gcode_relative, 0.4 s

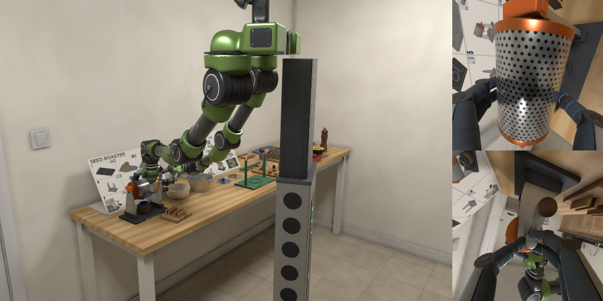R 615 -321 943, 24 93 -27, -92 13 -37, 4, tips 0 -9 144, 12 12 146, -12 11 146. L 657 -180 944, 60 -22 -77, -72 27 -64, 82, tips 0 49 145, 12 -50 147, -12 -50 147. Base. Camera -261 1308 1560, 30 -92 -24, -95 -31 0

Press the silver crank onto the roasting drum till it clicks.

T1 G91 G1 X2.5 Y8.2 Z0.5 A0.0 B0.0 C0.0 S0.0
T2 G91 G1 X-0.2 Y-1.2 Z-0.1 A0.0 B0.0 C0.0 S67.0
